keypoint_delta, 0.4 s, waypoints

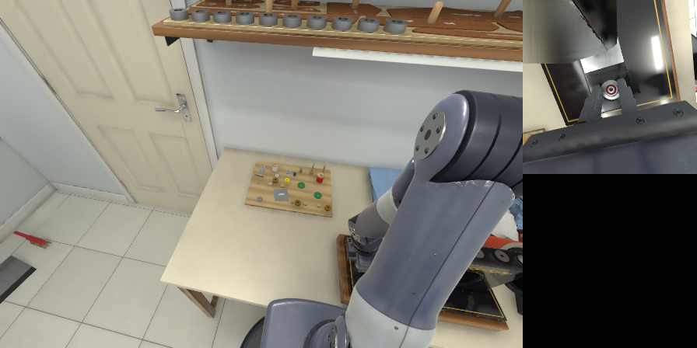R 318 691 245, 28 96 -5, -16 0 -99, 26. Base. Camera 766, 0 74 67, 100 0 0

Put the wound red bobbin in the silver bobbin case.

R496480505499500504497500496 B500500500
